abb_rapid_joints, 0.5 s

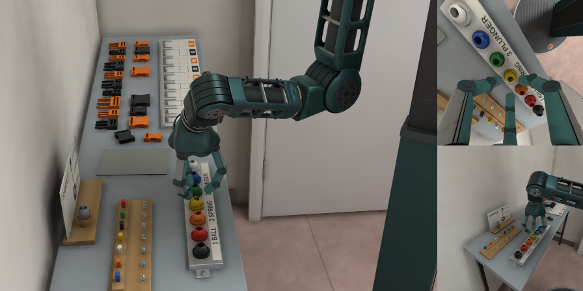R joints -55 -3 108 -41 -101 -101, 298 190 65, 0 0 -100, -83 55 0, 34, tips 0 -25 152, 22 13 153, -22 13 153. Torso joints 769. Base. Camera -186 1033 738, 39 -77 -51, -89 -46 0
MoveAbsJ [-55.1,-2.9,108.2,-40.7,-100.9,-101.0], vmax, fine, tool0;
g_MoveTo 34.1;
Set_thumb [0.0,-25.3,152.3];
Set_index [22.1,12.7,152.7];
Set_middle [-21.9,12.6,152.5];
Set_torso [769.3];
Set_base [0.0,0.0,0.0];

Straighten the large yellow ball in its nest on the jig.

MoveAbsJ [-55.2,-3.3,102.8,-40.2,-96.3,-97.2], vmax, fine, tool0;
Set_thumb [0.0,-25.9,152.3];
Set_index [21.7,13.1,152.8];
Set_middle [-21.5,13.0,152.5];
Set_base [-0.3,0.0,0.0];
